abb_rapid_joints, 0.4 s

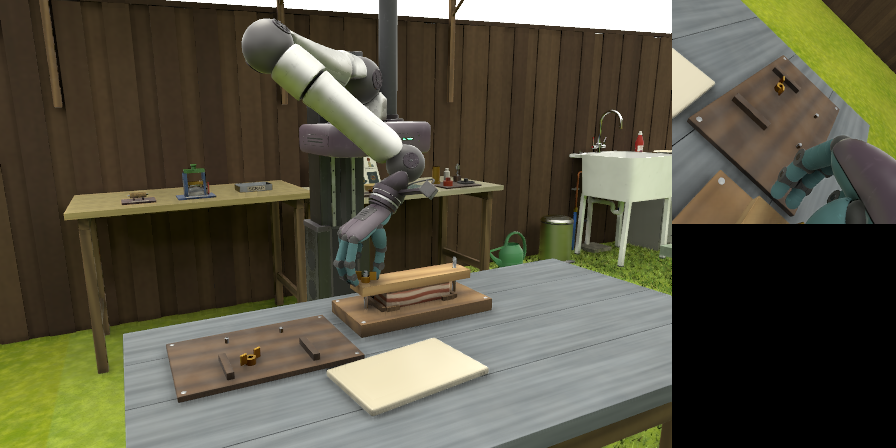R joints 56 82 48 116 55 -81 -27, 409 -165 96, 0 0 -100, 15 -99 0, 38, tips 15 20 124, 24 72 125, 6 73 126, -10 40 66, -21 39 59. Torso joints 889. Base. Camera 1225 -573 397, -90 39 -21, 40 92 -2
MoveAbsJ [56.1,82.2,47.9,116.5,55.4,-81.2,-26.7], vmax, fine, tool0;
g_MoveTo 37.9;
Set_thumb [14.9,19.7,124.2];
Set_index [23.5,72.4,125.3];
Set_middle [5.9,72.7,125.6];
Set_ring [-9.7,40.1,65.8];
Set_little [-21.2,38.7,59.2];
Set_torso [889.1];
Set_base [0.0,0.0,0.0];

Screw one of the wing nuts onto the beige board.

MoveAbsJ [57.6,78.7,51.3,118.5,59.5,-82.6,-27.8], vmax, fine, tool0;
g_MoveTo 33.9;
Set_thumb [16.4,23.0,124.3];
Set_index [23.5,71.4,125.3];
Set_middle [6.0,70.7,124.7];
Set_ring [-9.8,40.0,65.8];
Set_little [-21.0,38.6,59.0];
Set_base [0.1,0.0,0.0];
